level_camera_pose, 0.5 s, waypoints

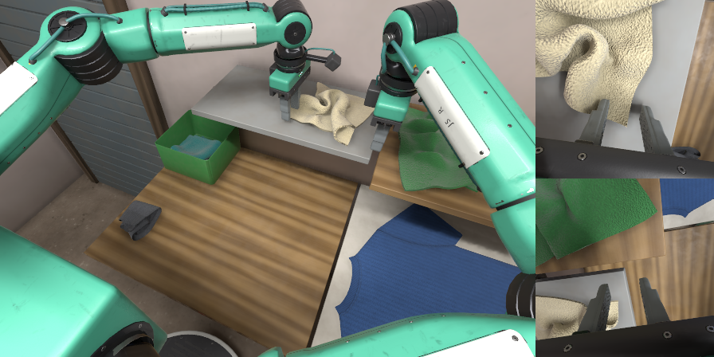R 218 374 433, 5 99 10, -41 11 -90, 36. L 53 423 594, 6 100 8, -51 10 -86, 38. Base. Camera 808, -1 75 66, 100 1 0
R554594358505599510459511410036 L513606399506600508449510414038 B500500500

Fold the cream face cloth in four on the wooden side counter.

L513608399506600508449510414038
